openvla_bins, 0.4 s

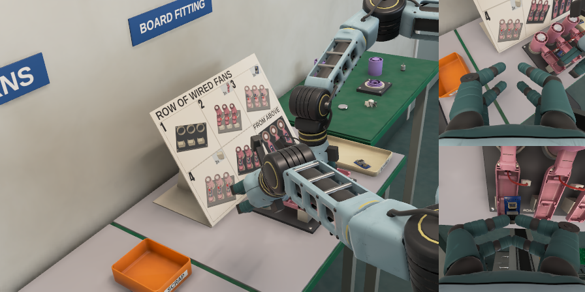R 221 104 1134, 16 87 46, 52 -47 71, 6, tips 18 -10 109, 19 12 109, -19 5 108, -19 -5 108. L 69 100 990, -19 29 94, 94 -23 26, 18, tips 19 17 131, 19 -17 131, -19 -17 131, -19 17 131. Base. Camera 752, -8 -86 -50

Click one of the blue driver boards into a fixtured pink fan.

119 140 138 129 134 132 0 128 128 128 128 128 128 128 128 128 128 128 128 128 128 128 128 128 128 42 128 128 128 128 128 128 128 128 128 128 128 128 128 128 128
